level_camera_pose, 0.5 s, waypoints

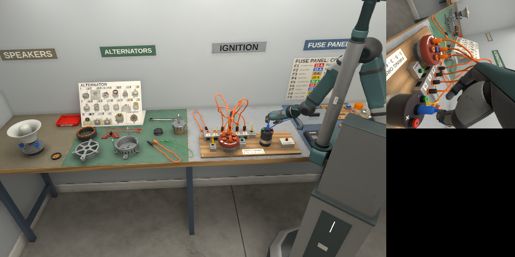R 423 842 1226, -4 81 58, -99 -13 10, 13, tips 14 27 124, 15 67 126, 7 44 74. Base. Camera 1895, -1 58 81, 100 2 0
R606710557496581558401487510013t500500500i500500500m500500500 B500500500

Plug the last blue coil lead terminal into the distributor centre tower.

R606703556496581558401487510013
